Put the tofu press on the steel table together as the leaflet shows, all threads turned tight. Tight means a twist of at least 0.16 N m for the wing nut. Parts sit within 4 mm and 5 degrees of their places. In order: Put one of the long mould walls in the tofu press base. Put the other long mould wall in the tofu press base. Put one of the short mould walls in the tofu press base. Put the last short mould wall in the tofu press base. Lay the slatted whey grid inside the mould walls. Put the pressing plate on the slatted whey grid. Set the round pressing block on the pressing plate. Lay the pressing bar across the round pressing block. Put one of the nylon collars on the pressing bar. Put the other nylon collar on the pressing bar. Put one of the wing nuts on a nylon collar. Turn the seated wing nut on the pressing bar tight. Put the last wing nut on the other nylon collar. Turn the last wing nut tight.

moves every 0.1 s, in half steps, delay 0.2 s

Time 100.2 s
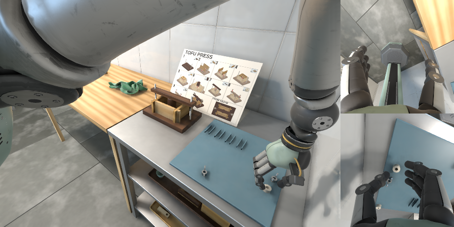C533 R570605322497600501404497529034t500474645i523525646m500525647r477525646e527479288 L374573396500600500597500522127t500576645i523426647m500426647r477426647e314479356

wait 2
R500508500
R501518502
R501528502500500503500
R501532502
R498528501
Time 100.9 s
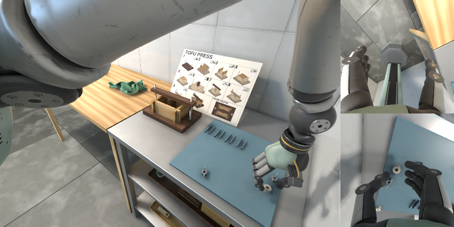C533 R571607323497600501404497529034t500474645i523525646m500525647r477525646e528480289 L374573396500600500597500522127t500576645i523426647m500426647r477426647e314479356

R499518498t500502500i500499500m500498500r500499500
R497508497t500505500i500495500m500495500r500495500
R497500497t500505500i500492500m500491500r500492500
Rt500505500i500494500m500495500r500494500
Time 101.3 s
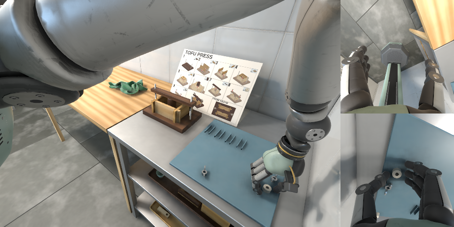C533 R571613323496600501404496529032t500474645i523525646m500524647r477524646e531484291 L374573396500600500597500522127t500576645i523426647m500426647r477426647e314479356

Rt500505500i500495500m500495500r500496500
Rt500505500i500495500m500496500r500496500
Rt500505500
Rt500509497i500496499m500495498r500496499
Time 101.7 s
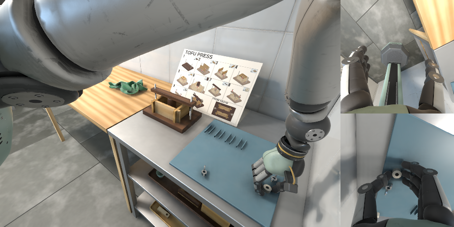C533 R571613323496600501404496529021t500479645i523518646m500518647r477518646e531484291 L374573396500600500597500522127t500576645i523426647m500426647r477426647e314479356

Rt500518492i500493497m500490496r500492497
Rt500521490i500492496m500488495r500491496
R499498498t500515493i500495498r500494498
R496490501t500512495i500496499m500483494r500496499
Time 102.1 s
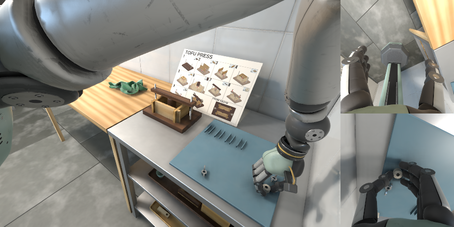C533 R571613323496600501404496529017t500483644i523513645m500518647r477513645e531484291 L374573396500600500597500522127t500576645i523426647m500426647r477426647e314479356

R492482506t500508497i500499500m500480493r500499500
R482472519t500507498m500481494
R471466537500498500500t500506499i500501501m500483495r500501501
R454462555t500506498m500486496
